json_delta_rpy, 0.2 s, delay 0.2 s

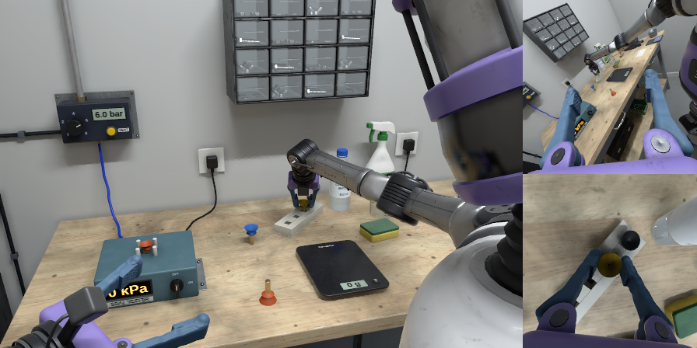R 601 -700 60, 19 -43 -88, -90 -43 1, 29. L 385 87 306, -8 -99 -7, -96 10 -28, 100. Camera 74 360 608, 50 -78 -36, -84 -54 -2

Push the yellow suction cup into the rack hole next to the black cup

{"right": {"position": {"x": -0.3, "y": -0.3, "z": -2.4}, "rotation": {"roll": 0.3, "pitch": -0.3, "yaw": 0.0}, "grip": 0.49}}
